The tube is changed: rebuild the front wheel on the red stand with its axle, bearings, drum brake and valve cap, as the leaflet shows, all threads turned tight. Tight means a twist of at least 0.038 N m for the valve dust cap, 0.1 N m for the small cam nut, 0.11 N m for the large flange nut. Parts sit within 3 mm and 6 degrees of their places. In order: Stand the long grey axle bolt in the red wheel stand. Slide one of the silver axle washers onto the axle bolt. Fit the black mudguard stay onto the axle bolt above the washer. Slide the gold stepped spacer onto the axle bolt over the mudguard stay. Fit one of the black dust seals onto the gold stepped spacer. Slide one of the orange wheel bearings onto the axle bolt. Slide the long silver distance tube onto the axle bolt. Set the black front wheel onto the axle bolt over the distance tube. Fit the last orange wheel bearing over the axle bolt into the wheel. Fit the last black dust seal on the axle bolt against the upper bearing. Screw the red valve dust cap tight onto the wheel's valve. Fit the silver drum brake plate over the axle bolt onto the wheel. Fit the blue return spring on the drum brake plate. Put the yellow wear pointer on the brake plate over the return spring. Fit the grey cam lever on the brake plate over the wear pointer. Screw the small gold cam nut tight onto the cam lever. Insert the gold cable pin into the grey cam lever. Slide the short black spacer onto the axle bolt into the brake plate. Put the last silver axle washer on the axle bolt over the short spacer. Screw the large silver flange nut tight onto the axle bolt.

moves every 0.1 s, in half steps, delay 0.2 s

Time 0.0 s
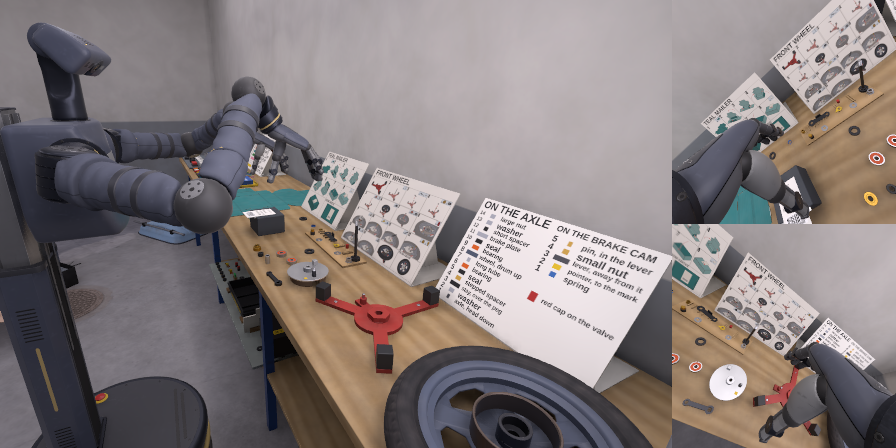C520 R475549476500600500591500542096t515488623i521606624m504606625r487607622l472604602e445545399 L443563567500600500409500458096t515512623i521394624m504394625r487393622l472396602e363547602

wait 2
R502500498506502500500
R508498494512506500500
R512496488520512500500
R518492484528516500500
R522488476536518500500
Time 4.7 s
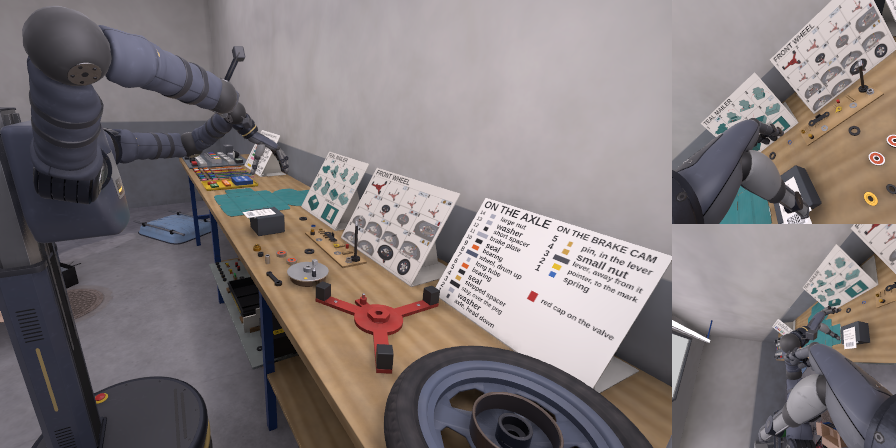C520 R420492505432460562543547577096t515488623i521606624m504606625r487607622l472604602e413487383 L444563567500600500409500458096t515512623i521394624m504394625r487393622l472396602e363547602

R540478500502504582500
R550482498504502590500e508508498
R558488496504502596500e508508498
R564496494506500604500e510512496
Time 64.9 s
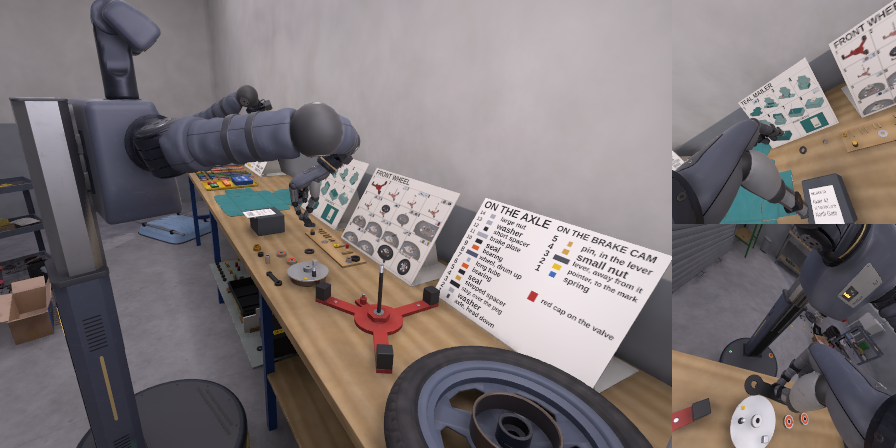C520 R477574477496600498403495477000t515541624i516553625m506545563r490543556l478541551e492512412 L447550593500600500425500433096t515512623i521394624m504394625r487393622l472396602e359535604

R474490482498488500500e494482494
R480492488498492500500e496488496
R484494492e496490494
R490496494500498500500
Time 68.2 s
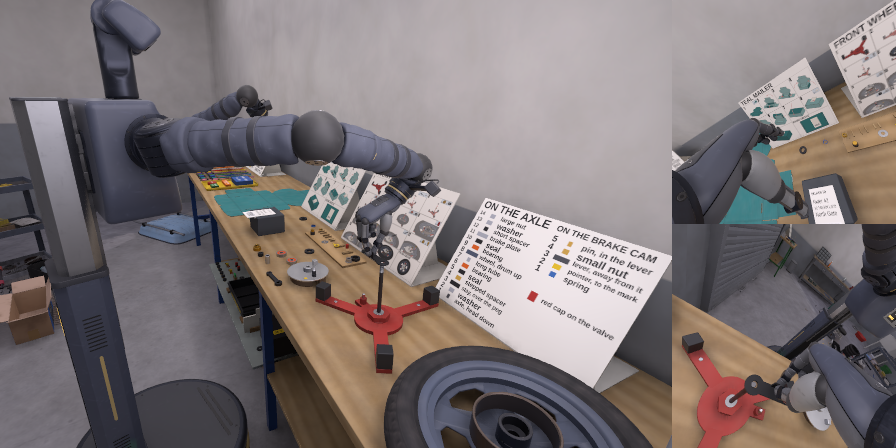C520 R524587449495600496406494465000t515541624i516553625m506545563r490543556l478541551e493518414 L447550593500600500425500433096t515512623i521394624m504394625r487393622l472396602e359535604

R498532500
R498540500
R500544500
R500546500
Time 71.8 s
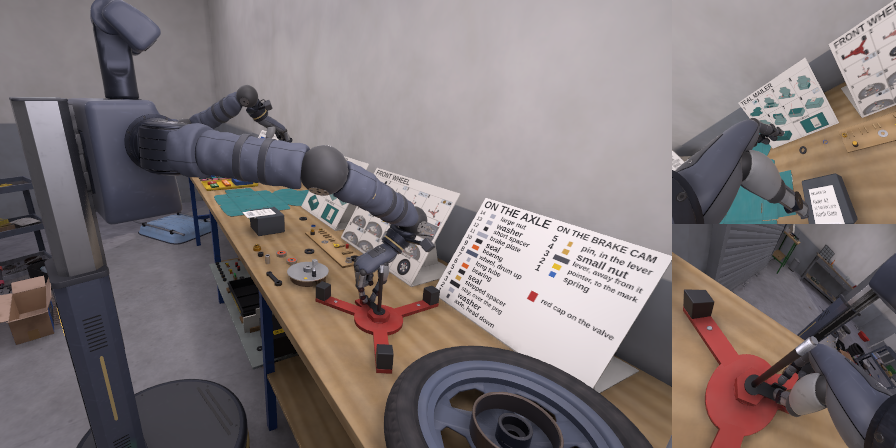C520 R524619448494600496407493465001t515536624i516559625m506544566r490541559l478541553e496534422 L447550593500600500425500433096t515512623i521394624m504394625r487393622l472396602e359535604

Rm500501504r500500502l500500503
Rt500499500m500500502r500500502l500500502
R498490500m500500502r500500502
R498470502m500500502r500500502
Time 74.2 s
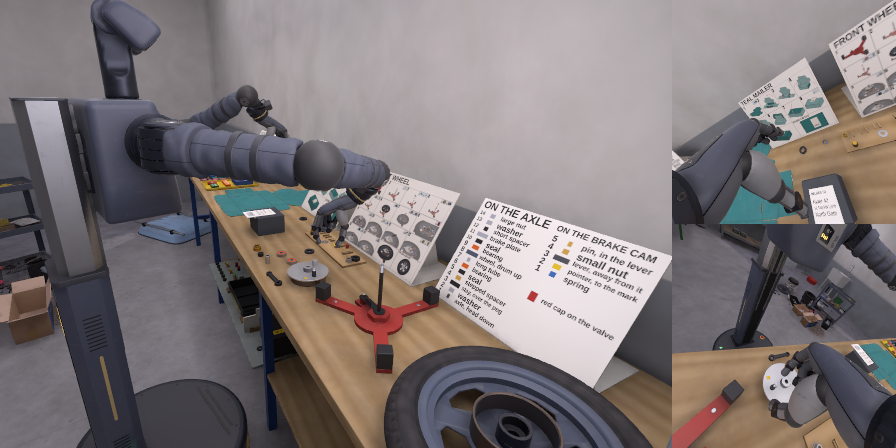C520 R492595484489598486408496539024t515520624i516574625m506544574r490540566l479539559e494531414 L447550593500600500425500433096t515512623i521394624m504394625r487393622l472396602e359535604

R428528572494556504500
R428528572494554504500e504508516
R428530572494554506500e506506522
R430530572494556508500e506508526
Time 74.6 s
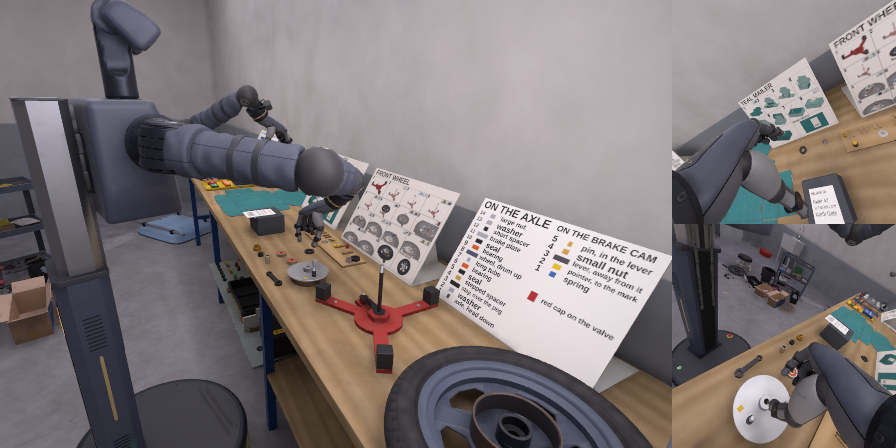C520 R478601498482597485428497569024t515520624i516574625m506544574r490540566l479539559e494534417 L447550593500600500425500433096t515512623i521394624m504394625r487393622l472396602e359535604

R430530572496556508500e508502534
R432530568496554506500e510496542
R440524560498546506500e508498548
R448522552500540506500e508490552
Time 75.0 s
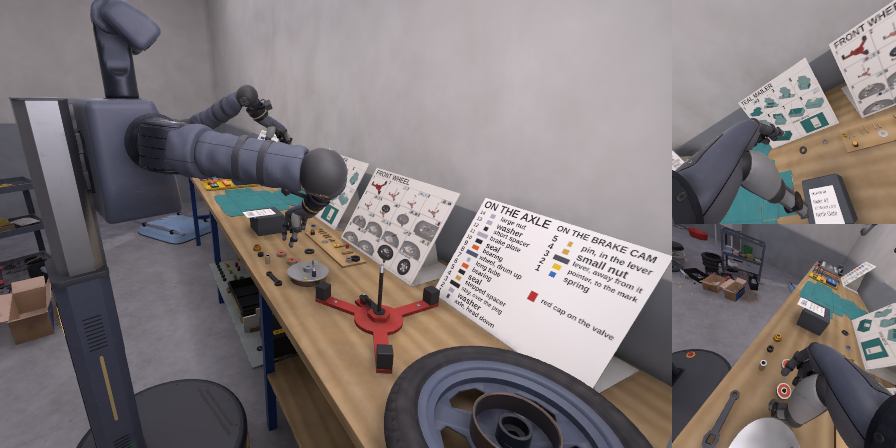C520 R460608516471595491466499594024t515520624i516574625m506544574r490540566l479539559e496534425 L447550593500600500425500433096t515512623i521394624m504394625r487393622l472396602e359535604

R452522546500538506500e506494554
R452518544500536506500e500526542
R454516544500534506500e492564526
R452520544500536506500e484594514
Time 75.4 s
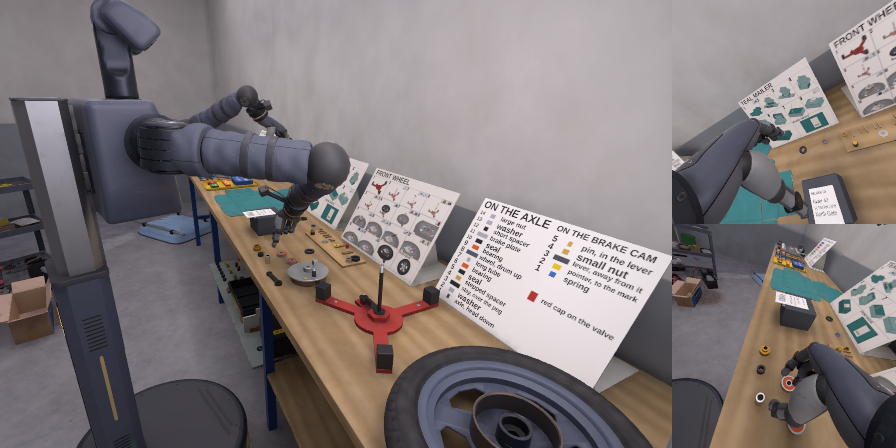C520 R450612525465594498491499600024t515520624i516574625m506544574r490540566l479539559e497535436 L447550593500600500425500433096t515512623i521394624m504394625r487393622l472396602e359535604

R446524552500542508500
R444524556500546508500
R456518546502538506500
R470512530502524504500
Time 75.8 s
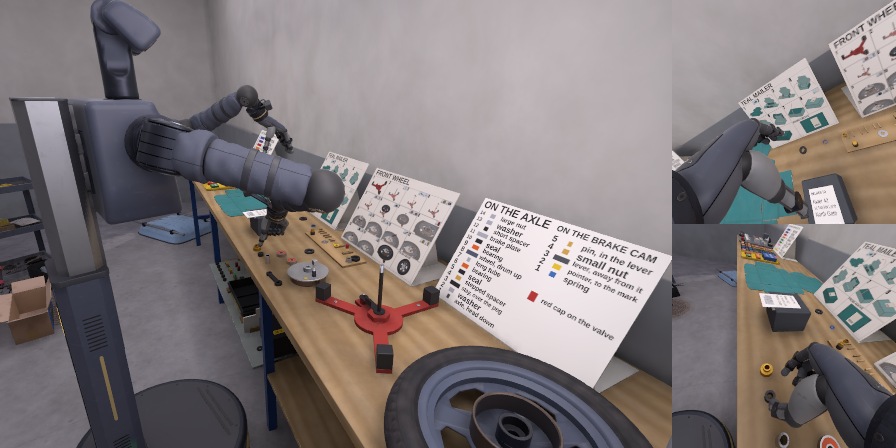C520 R439616536460591508519500598024t515520624i516574625m506544574r490540566l479539559e492557442 L447550593500600500425500433096t515512623i521394624m504394625r487393622l472396602e359535604

R486506514500512500500
hold
hold
hold
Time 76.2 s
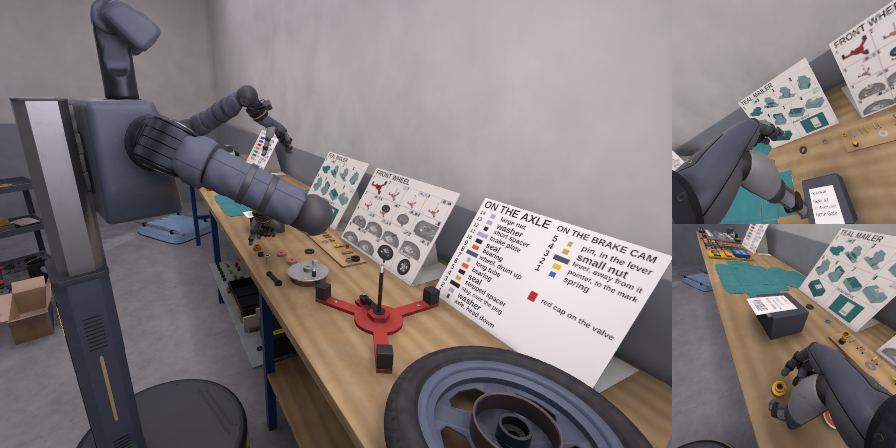C520 R433618542460591514534500594024t515520624i516574625m506544574r490540566l479539559e489564445 L447550593500600500425500433096t515512623i521394624m504394625r487393622l472396602e359535604

R502510506
R504522512
R504526510
R502524504
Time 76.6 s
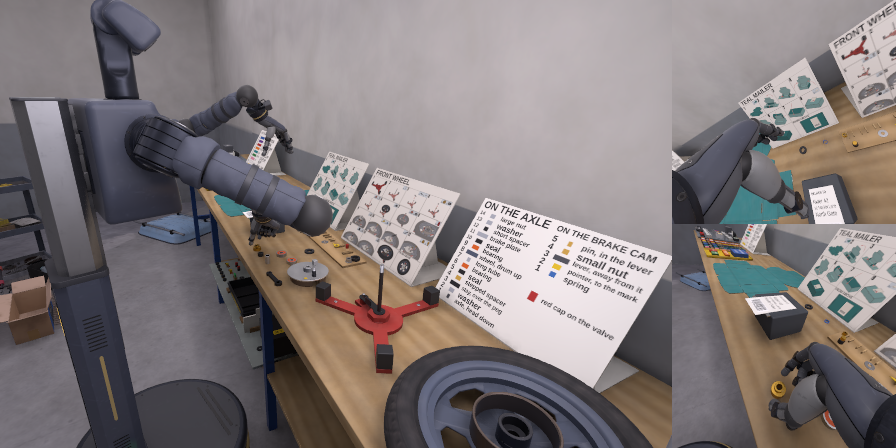C520 R434620543460591514534500594024t515520624i516574625m506544574r490540566l479539559e488565446 L447550593500600500425500433096t515512623i521394624m504394625r487393622l472396602e359535604

R500522500502502500500
R500520500
R500512500500500500500
hold
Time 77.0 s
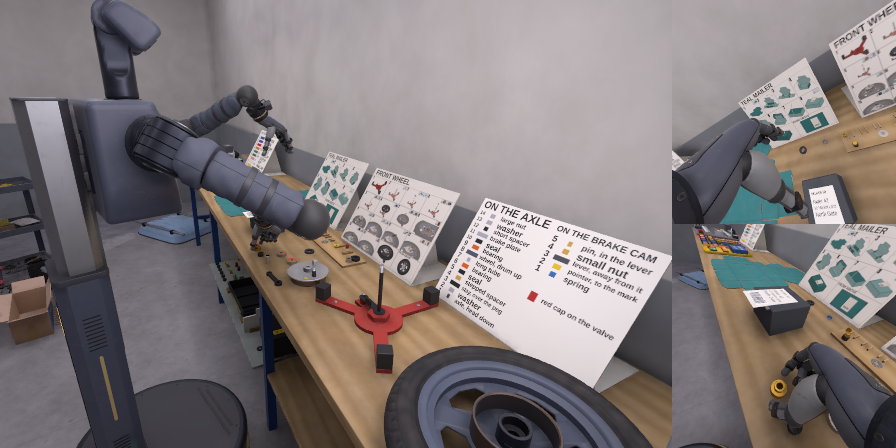C520 R434625544460591515535500594024t515520624i516574625m506544574r490540566l479539559e486568446 L447550593500600500425500433096t515512623i521394624m504394625r487393622l472396602e359535604

hold
Rt500504500i500497500
hold
Rt500504500i500497500
Rt499503500i499497500
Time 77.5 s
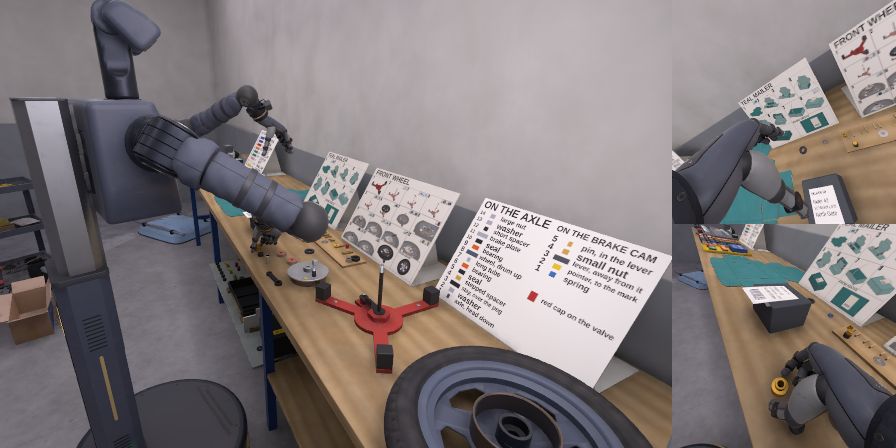C520 R434626544460591515535500594021t515522624i516572625m506544574r490540566l479539559e486568446 L447550593500600500425500433096t515512623i521394624m504394625r487393622l472396602e359535604

Rt499503500i499497500
Ri500497500
Rt500503500i500496500
hold
Rt501503500i500496500
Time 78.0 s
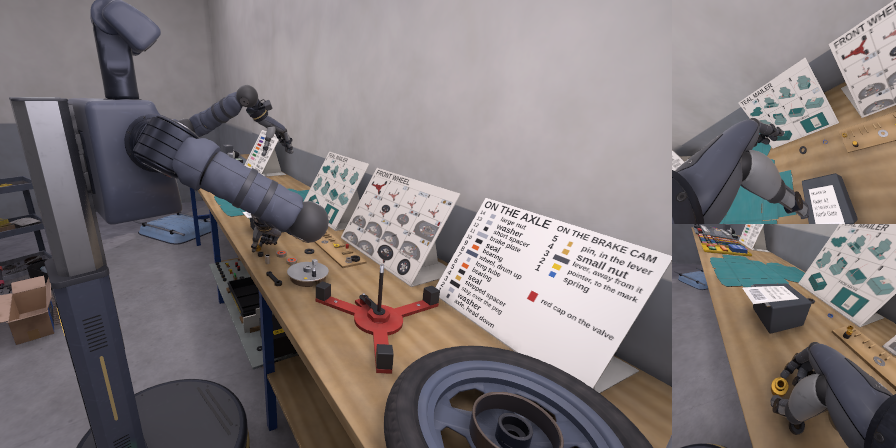C520 R434626544460591515535500594014t515526624i515568625m506544574r490540566l479539559e486568446 L447550593500600500425500433096t515512623i521394624m504394625r487393622l472396602e359535604

Rt500501500i500498500
Rt501506499i501493499m500500498r500500499l500500499
Rt501511497i502488496m500500497r500500497l500500497
Rt501513497i502487496m500500497
Rt501514496i502487496m500500497r500500497l501500497
Rm500500497r500500497
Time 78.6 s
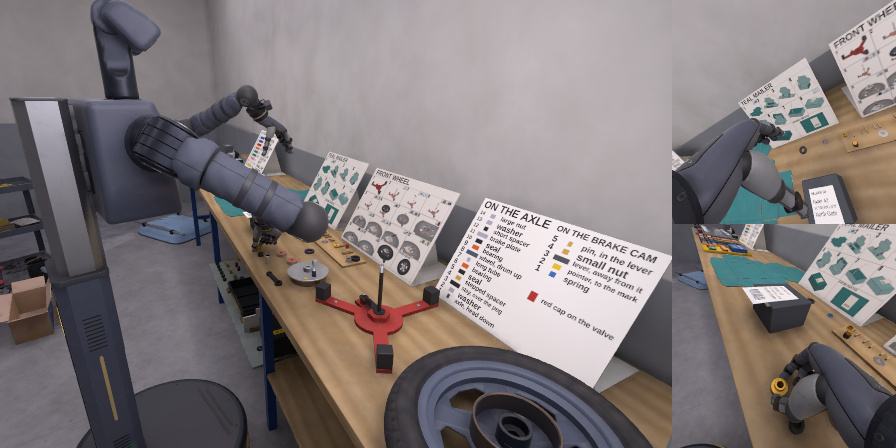C520 R434626544460591515535500594011t515528624i516565625m507544571r490540563l479540557e486568446 L447550593500600500425500433096t515512623i521394624m504394625r487393622l472396602e359535604

Rm500500497l501501498
Rm500500497r500501497l500500498
hold
Rm500500497r500501497l500500498e488520490
Re474544476
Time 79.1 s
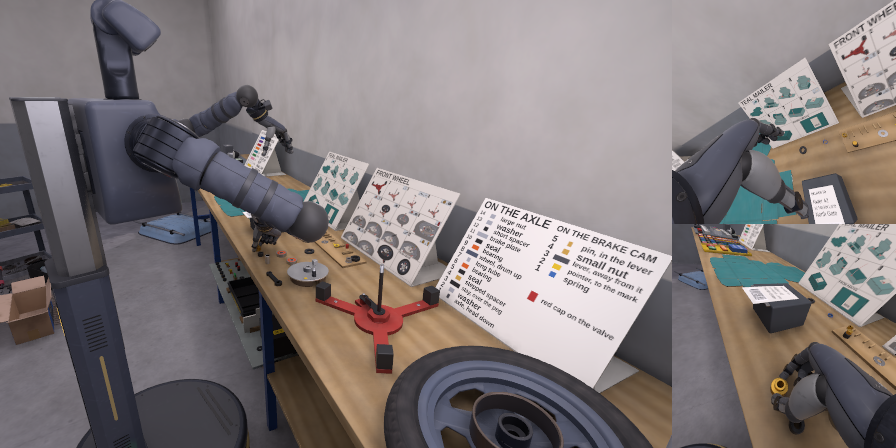C520 R434626544460591515535500594011t515528624i516565625m507544567r490541559l479540554e486568446 L447550593500600500425500433096t515512623i521394624m504394625r487393622l472396602e359535604

Rm500500497r500501498l500501498e464554472
Re458556474
Re454556476
Rt502514497m500501499r500501499l500501499e448556478
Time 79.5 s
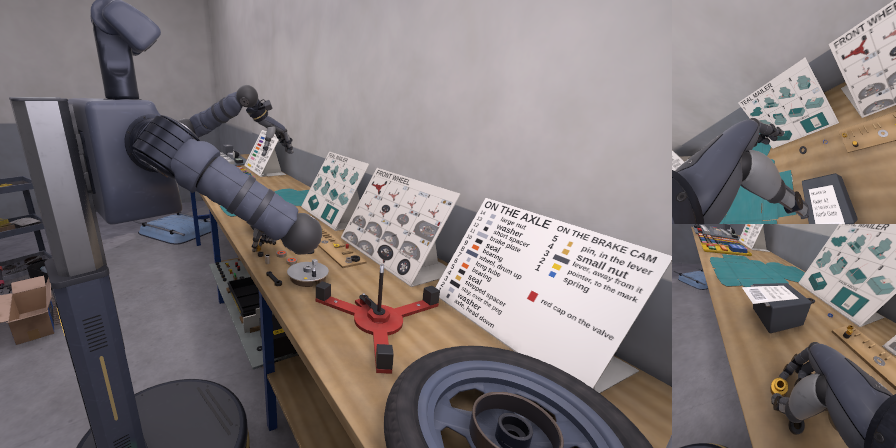C520 R434626544460591515535500594011t515528624i516565625m507544564r490542557l478541552e479579441 L447550593500600500425500433096t515512623i521394624m504394625r487393622l472396602e359535604

Re444556482
Re440554484
R498500500e434552488
Re430550492
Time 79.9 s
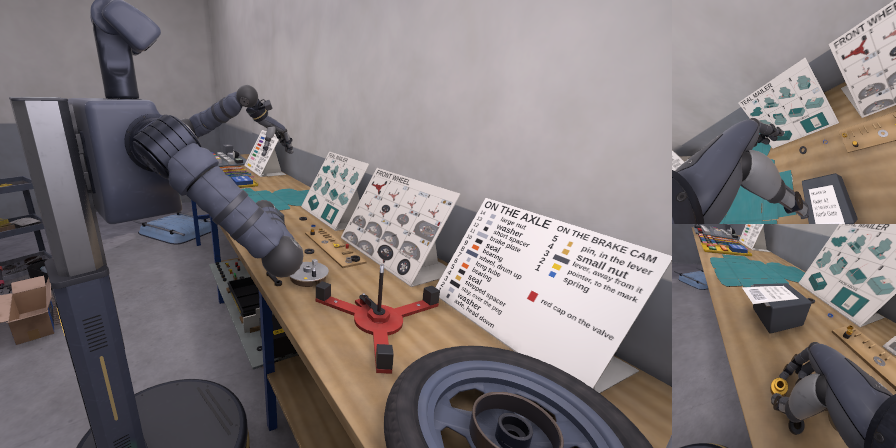C520 R434626544460591515535500594011t515528624i516565625m507545562r490543556l478542550e467591437 L447550593500600500425500433096t515512623i521394624m504394625r487393622l472396602e359535604

Re424548496
Re426540500
hold
Re486508500
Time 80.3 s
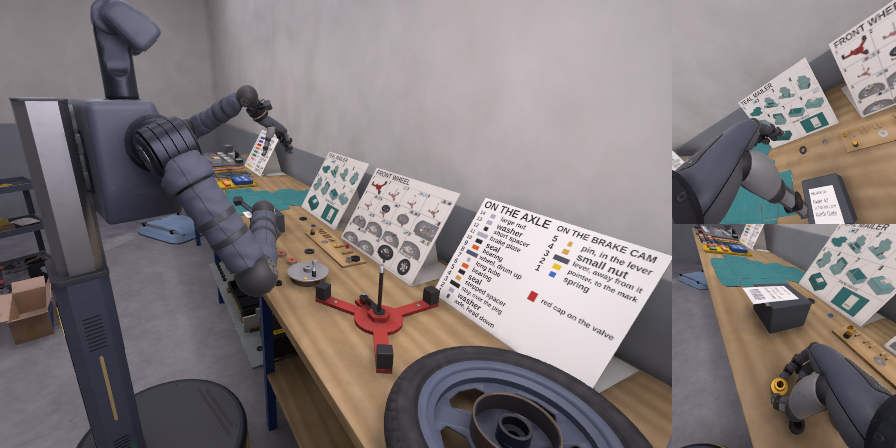C520 R434626544460590515535500594011t515528624i516565625m507545562r490543556l478542550e451601436 L447550593500600500425500433096t515512623i521394624m504394625r487393622l472396602e359535604

hold
hold
R500500500
R500494500
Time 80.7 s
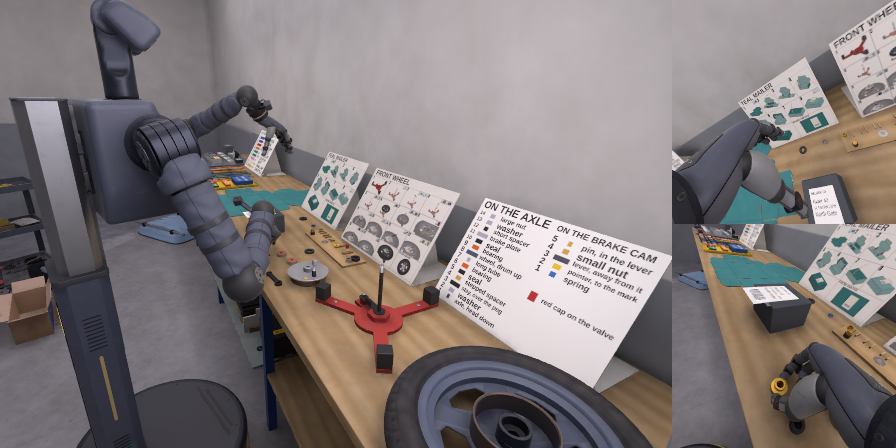C520 R434626544460591515535500594011t515528624i516565625m507545562r490543556l478542550e450602436 L447550593500600500425500433096t515512623i521394624m504394625r487393622l472396602e359535604

R500480498
R506468492
R518466480500502500500
R534466464500506500500
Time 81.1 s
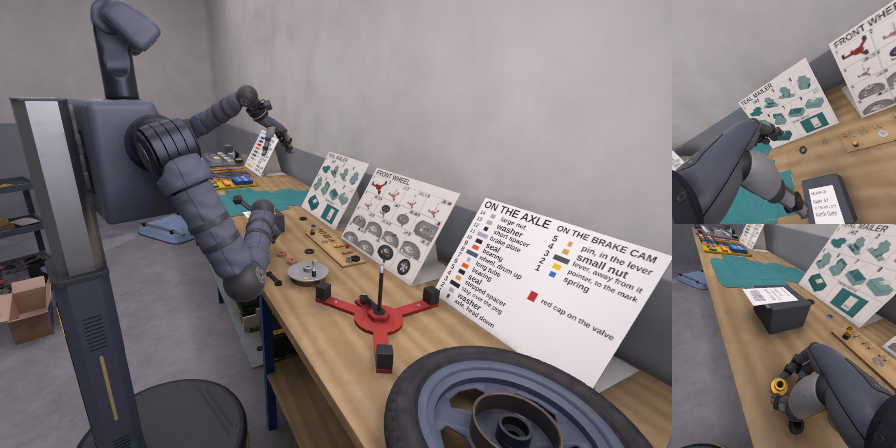C520 R434623544460591515535500594011t515528624i516565625m507545562r490543556l478542550e451601436 L447550593500600500425500433096t515512623i521394624m504394625r487393622l472396602e359535604

R552464444500510500500
R564460428500512502500
R572458418500512502500
R576456414500512500500
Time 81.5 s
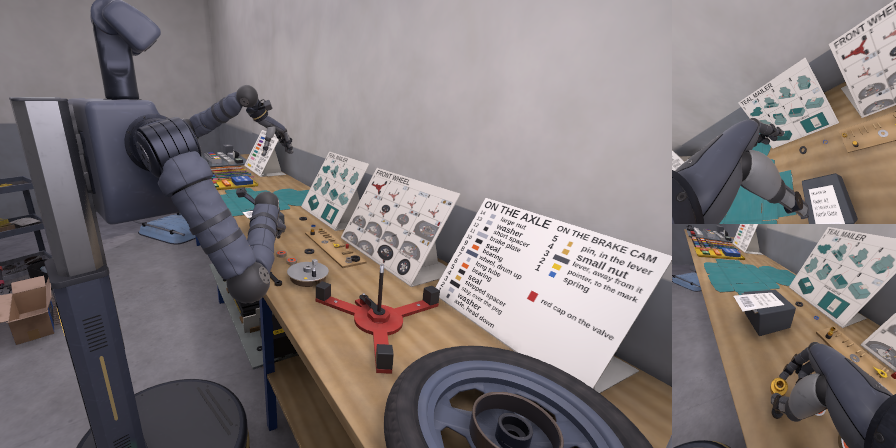C520 R443616535461591517540500592011t515528624i516565625m507545562r490543556l478542550e456597425 L447550593500600500425500433096t515512623i521394624m504394625r487393622l472396602e359535604

R576456414500514500500
R576456416500514500500
R576458416498514500500
R578458416498512500500
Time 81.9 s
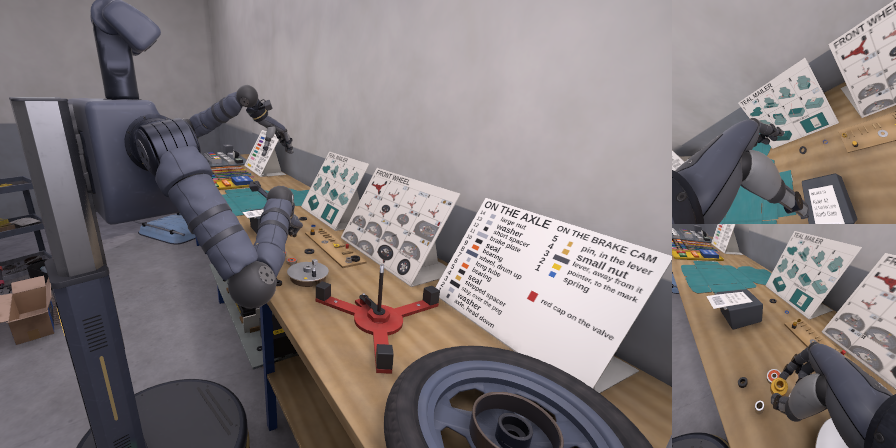C520 R460606516463590522550499587011t515528624i516565625m507545562r490543556l478542550e462585404 L447550593500600500425500433096t515512623i521394624m504394625r487393622l472396602e359535604

R578456416500512500500e504416414
R576456414500514500500e492416420
R574456414500514502500e484422430
R576456416500514500500e472450446
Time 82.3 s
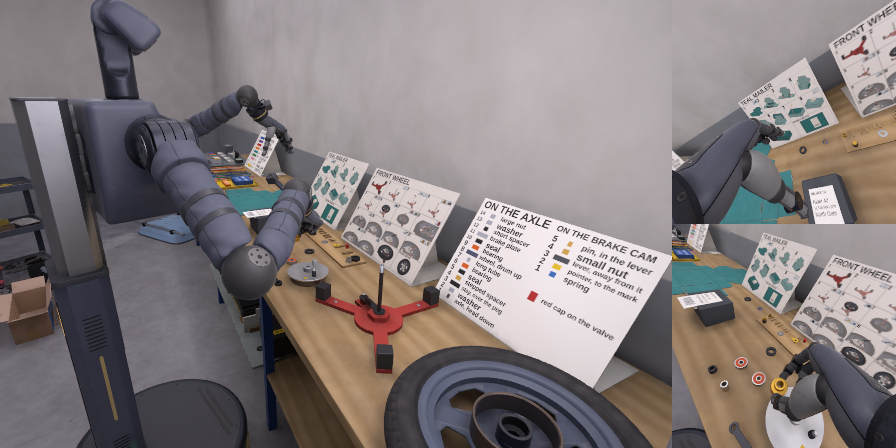C520 R477596497466591525558499581011t515528624i516565625m507545562r490543556l478542550e463566386 L447550593500600500425500433096t515512623i521394624m504394625r487393622l472396602e359535604

R578458416498514500500e466484466
R580462414498512500500
R580468412498512500500
R582476410498512500500
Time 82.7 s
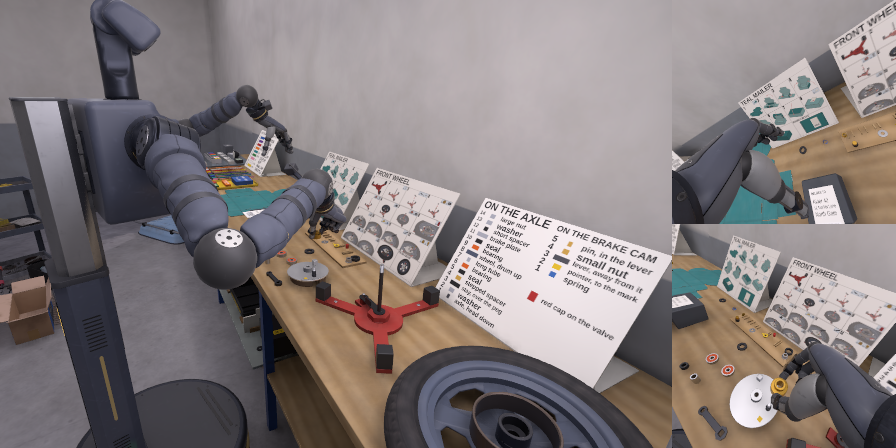C520 R494587479468590528566500575011t515528624i516565625m507545562r490543556l478542550e457561377 L447550593500600500425500433096t515512623i521394624m504394625r487393622l472396602e359535604

R582484408500512502500
R582494408500510502500
R584502408498508500500
R580508412498508500500e510490500
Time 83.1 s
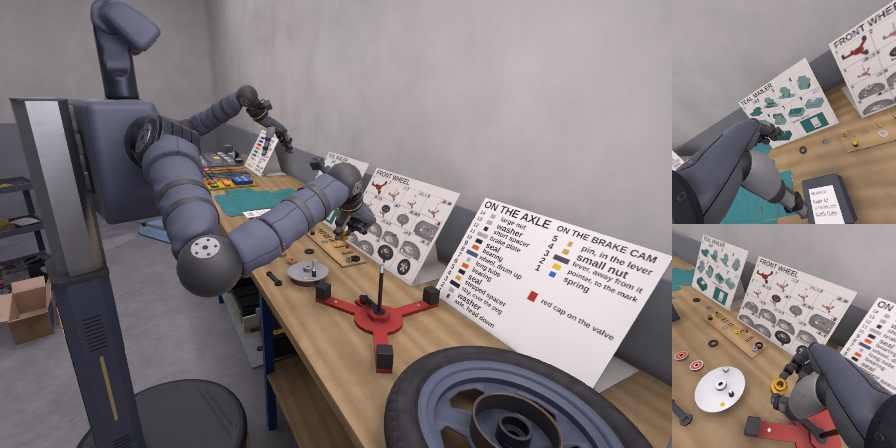C520 R512582460471590532573500569011t515528624i516565625m507545562r490543556l478542550e453563376 L447550593500600500425500433096t515512623i521394624m504394625r487393622l472396602e359535604

R572514420498506500500e512486500
R560516432498504500500
R542512452500504500500
R526506472
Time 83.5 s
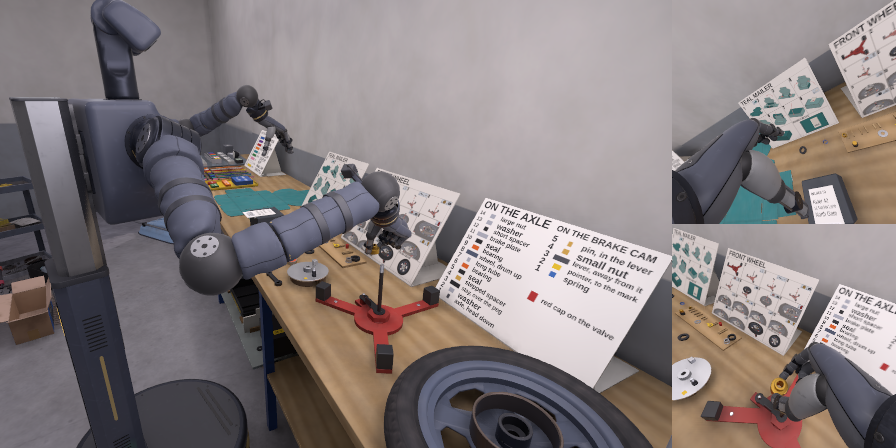C520 R530584440472590532576500565011t515528624i516565625m507545562r490543556l478542550e456560376 L447550593500600500425500433096t515512623i521394624m504394625r487393622l472396602e359535604

R512502488
hold
R498500500
hold
